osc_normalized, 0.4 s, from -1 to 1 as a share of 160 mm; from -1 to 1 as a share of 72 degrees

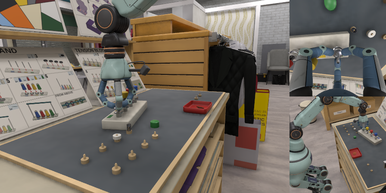R 580 50 65, 0 0 -100, 31 95 1, 21, tips 0 -19 132, 16 9 133, -16 8 132. Base. Camera 228 502 221, 48 -85 -21, -87 -49 -4

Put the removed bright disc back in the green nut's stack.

[0.000, 0.000, -0.037, 0.000, 0.000, 0.000, 0.63, 0.000, -0.035, 0.011, 0.044, 0.022, 0.015, -0.044, 0.025, 0.018, 0.000, 0.000, 0.000]
